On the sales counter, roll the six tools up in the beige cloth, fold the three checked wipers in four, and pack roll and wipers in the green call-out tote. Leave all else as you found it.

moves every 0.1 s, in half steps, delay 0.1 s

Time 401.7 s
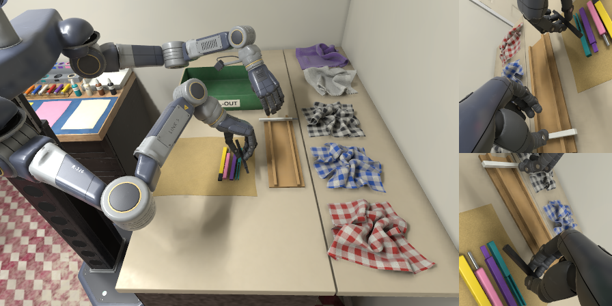C544 R498647400507596473597500525004t515537624i521556625m504556625r488551622l473552609e442615335 L522641444526596507475500597026t515474624i521433625m504433625r487432621l473430609e441616502

R471500513500532500500 L522504511500524500500
R474504511500530500500 L522504511500522500500
R478506509498526500500 L518506511502520500500
R484508507498518500500 L514502509502516498500
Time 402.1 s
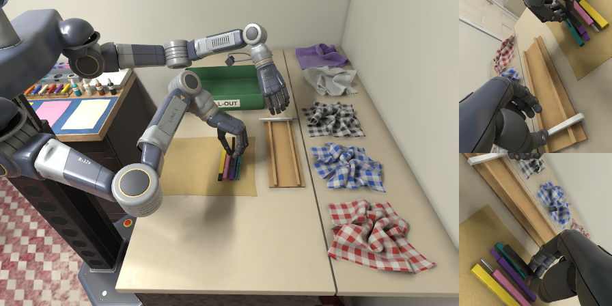C544 R492648403500596473600500500004t515537624i521556625m504556625r488551622l473552609e444615342 L528642447527596501493501600026t515474624i521433625m504433625r487432621l473430609e445612496

R490510504500510500500 L510502504500512498500
R494510502 L506500502500508500500
R496508500 L502500502500506500500
R498504498500500500500 L500498500
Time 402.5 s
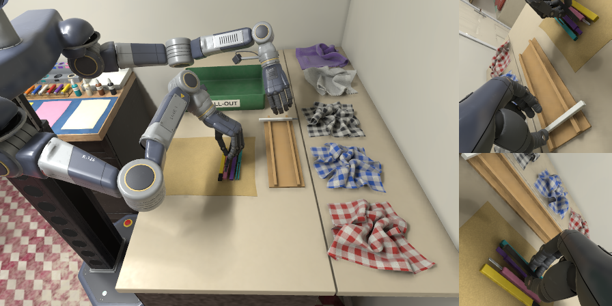C544 R490650404498596472600500491004t515537624i521556625m504556625r488551622l473552609e445616346 L531643449527596499503500600026t515474624i521433625m504433625r487432621l473430609e448608490

R498500498
hold
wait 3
R498498498 L496500498
hold
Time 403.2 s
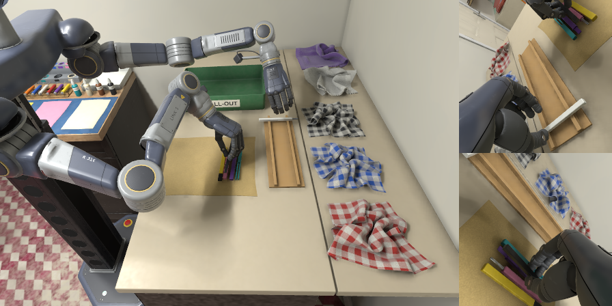C544 R490651404498596472600500491004t515537624i521556625m504556625r488551622l473552609e445616346 L531643449528596499504500600026t515474624i521433625m504433625r487432621l473430609e448608490

R498498498 L496498498
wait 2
R498500498 L496500498
R500500498 L496504498
R500502498 L496512500
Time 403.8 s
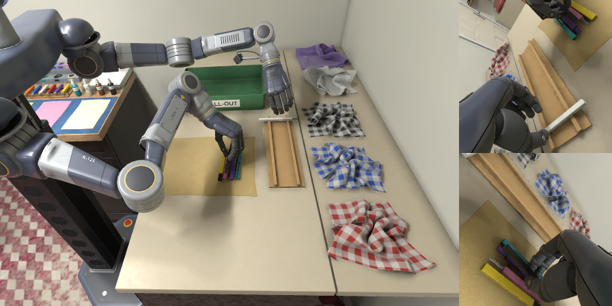C544 R490651404498596472600500491004t515537624i521556625m504556625r488551622l473552609e445616346 L531644449528596499504500600026t515474624i521433625m504433625r487432621l473430609e448609490

R502504498 L496516500
R502508498 L496520498
R502508498500498500500t499513495 L498522498
R504508498 L498524498
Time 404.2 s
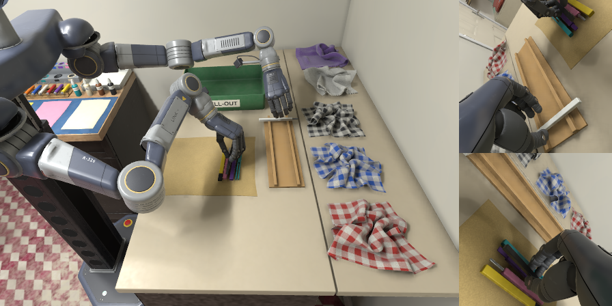C544 R491652404498596472600500491004t515537624i521556625m504556625r488551622l473552609e445617346 L531648449528596499504500600026t515474624i521433625m504433625r487432621l473430609e448610490

R504508498 L496524498502500500500
R502508498500498500500 L496522500
R502506498 L496516500
Re500496496 L496510498
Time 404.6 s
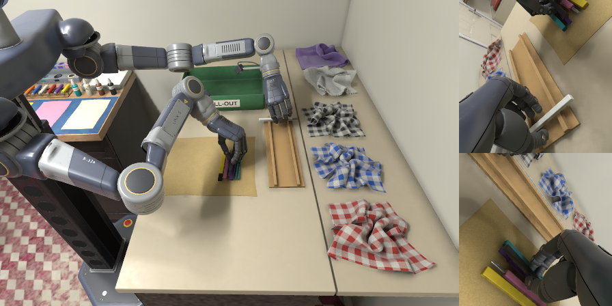C544 R493654403498596472600500493004t515537624i521556625m504556625r487551622l473552609e444618345 L532654449527596499504499600026t515474624i521433625m504433625r487432621l473430609e448613489

R500500500 L496506498
R498500500
hold
hold
R498498498
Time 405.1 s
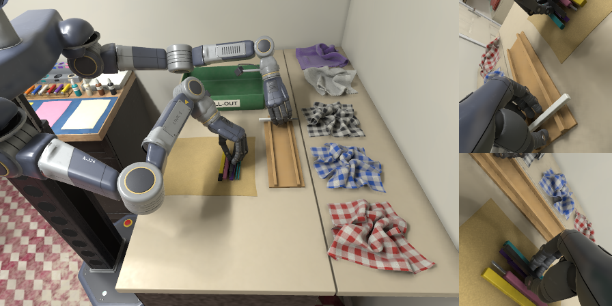C544 R493655403498596472600500493004t515537624i521556625m504556625r487551622l473552609e444617345 L532655449527596499504499600026t515474624i521433625m504433625r487432621l473430609e448614489

Rt500509497i500492497m500497498 Lt500495500i500503500m500505500r500504500l500504500
Rt500503499i500497499m500499499 Lt500494500i500504500r500505500l500505500
Rt500499500i500501500m500501500r500501500l500501500 Lt500494500m500505500
Rt500498500i500503500m500502500r500503500l500502500 Lt500495500i500504500m500506500r500505500l500504500
Rt500497500i500504500m500504500r500504500l500504500 Lt500495500i500504500m500505500r500505500l500504500
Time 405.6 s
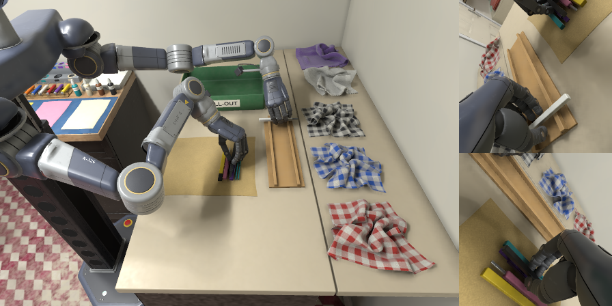C544 R493655403498596472600500493008t515535624i521557626m504557625r487552622l473553609e444617345 L532655449527596499504499600015t515467625i521437625m504439626r487437621l472435609e448614489

Rt500496500i500504500m500505500r500505500l500505500 Lt500495500m500506500r500505500l500504500
Rt500494500i500507500m500507500r500510500l500510500 Lt500495500i500504500m500506500r500505500l500504500
Rt500496500r500508499l500508500 Lt500495500i500504501m500506500r500505500l500504500
Rr500509500l500508500 Lt500500499i500504500m500500499r500505500l500504500
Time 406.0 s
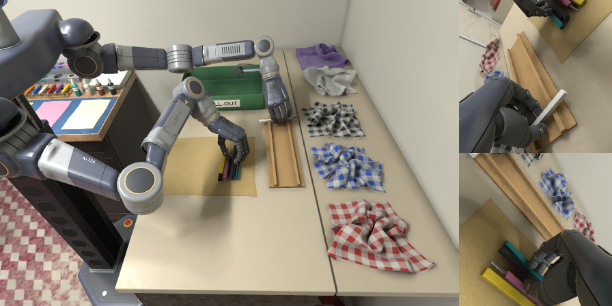C544 R493655403498596472600500493018t515530624i521563625m504563625r487559622l473561609e444617345 L532655449527596499504500600007t515464625i521441625m504444626r487443622l472439609e448614489

Rl500506500 Lt500495498i500501499m500502498r500505500l500507500
L498500500t501489496i500503498m500504498
Lt502484495i500504498m500506498
L496498498t501484495i500507498
